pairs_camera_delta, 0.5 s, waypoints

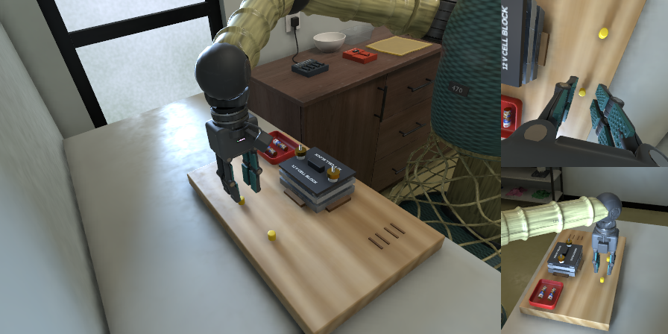R -18 34 643, 11 80 59, -84 39 -37, 34. Camera 504, -11 -80 -60

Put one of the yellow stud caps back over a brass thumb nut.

position x=+1 y=+9 z=+7 rotation rx=-0.1 ry=+0.0 rz=+0.2 grip=-8
